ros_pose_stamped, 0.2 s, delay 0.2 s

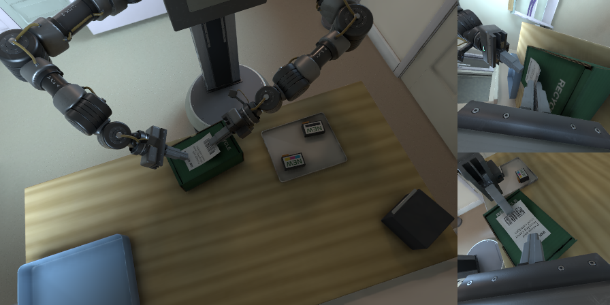R 594 -271 105, 24 66 -71, 94 -34 0, 0. L 577 -168 98, 16 -91 -37, -6 37 -93, 4. Base. Camera 945 -166 872, -38 4 -92, 31 95 -9
right_pose: {position: {x: 0.5938, y: -0.2706, z: 0.1053}, orientation: {x: -0.756, y: -0.532, z: -0.314, w: 0.218}}
right_gripper: {position: 0.0000}
left_pose: {position: {x: 0.5767, y: -0.1678, z: 0.0980}, orientation: {x: -0.072, y: 0.826, z: -0.557, w: 0.048}}
left_gripper: {position: 0.0038}
base: {forward: 0.0000, left: 0.0000, turn_left: 0.000}

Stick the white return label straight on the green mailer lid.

right_pose: {position: {x: 0.5921, y: -0.2613, z: 0.0847}, orientation: {x: -0.756, y: -0.531, z: -0.314, w: 0.218}}
left_pose: {position: {x: 0.5769, y: -0.1655, z: 0.0967}, orientation: {x: -0.072, y: 0.826, z: -0.557, w: 0.048}}
left_gripper: {position: 0.0130}
